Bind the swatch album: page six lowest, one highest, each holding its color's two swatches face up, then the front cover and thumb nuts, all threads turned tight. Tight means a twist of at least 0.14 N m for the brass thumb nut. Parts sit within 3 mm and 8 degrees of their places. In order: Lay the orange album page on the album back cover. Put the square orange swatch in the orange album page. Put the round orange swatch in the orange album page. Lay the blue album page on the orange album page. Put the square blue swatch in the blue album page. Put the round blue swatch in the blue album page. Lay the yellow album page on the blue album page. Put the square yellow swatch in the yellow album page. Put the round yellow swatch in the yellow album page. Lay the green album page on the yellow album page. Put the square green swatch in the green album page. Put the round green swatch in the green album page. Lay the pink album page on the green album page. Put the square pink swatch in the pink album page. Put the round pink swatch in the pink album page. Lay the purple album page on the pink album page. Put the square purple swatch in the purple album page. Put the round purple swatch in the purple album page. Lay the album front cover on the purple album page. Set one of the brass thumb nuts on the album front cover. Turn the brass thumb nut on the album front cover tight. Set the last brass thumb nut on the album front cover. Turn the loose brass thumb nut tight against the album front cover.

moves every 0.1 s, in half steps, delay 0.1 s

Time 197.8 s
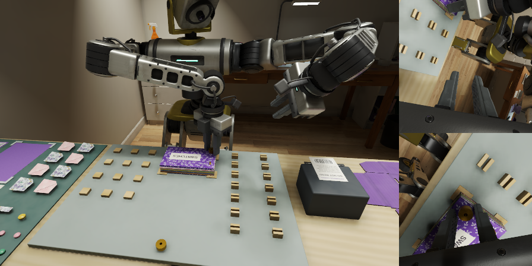C530 R504603398500600500582500443028e434533402 L545564386472572564493432573022e599526412

R500500500500400500500e498506499
R500500500500408500481
R500500500500444500500
R500500500500490500500
R500500500500542500500
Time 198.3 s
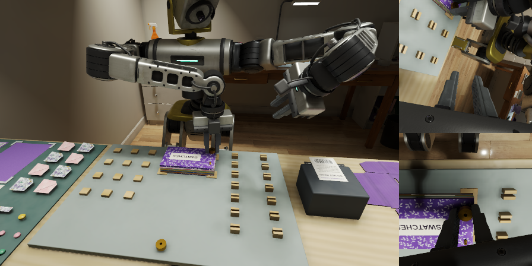C530 R504603398500600500599500510020e434534402 L545564386472572564493432573022e599526412

R500500500500580500500e504488502
R500500500500596500500
R500500500500600500500
R500500500500600500500e504490502
R500500500500600500500
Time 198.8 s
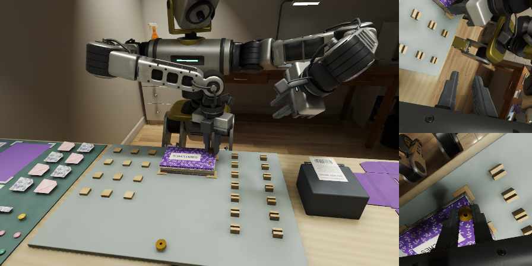C530 R505603398500600500578500438020e434532402 L545564386472572563493432573022e599526412

R500500500500600500500e505486503
R500500500500600500500
R500500500499600502500e503484504
R500500500499600502500
R500500500500600500500e505482504
